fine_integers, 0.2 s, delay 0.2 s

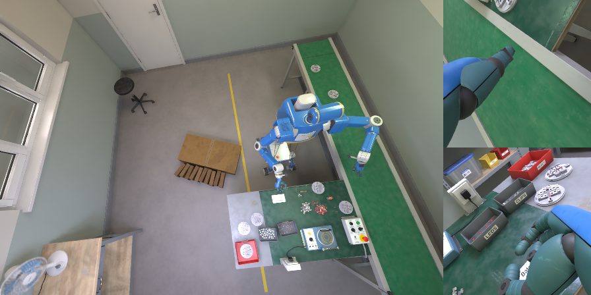R 555 -269 180, 69 57 -45, 53 -82 -24, 8, tips 17 30 106, 18 61 107, 6 44 73. L 444 426 191, -28 45 -85, -94 2 33, 28, tips 55 -104 74, 27 -141 101, 4 -153 102. Base. Camera 555 -713 1709, -32 -4 -95, 17 98 -9
55525,-26883,18048,-22695,-4916,-12732,758,1708,2979,10625,1802,6104,10748,616,4369,7349,44431,42606,19087,-19623,21739,8354,2818,5520,-10372,7435,2667,-14067,10055,384,-15313,10231,0,0,0

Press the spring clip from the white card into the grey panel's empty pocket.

56387,-26428,12711,-24866,-2990,-11339,567,1808,3179,10625,1802,6204,10748,611,4373,7373,47831,35863,16476,-16091,24235,6799,2854,5577,-10385,7353,2620,-14299,9736,394,-15290,10291,15,-2,-1
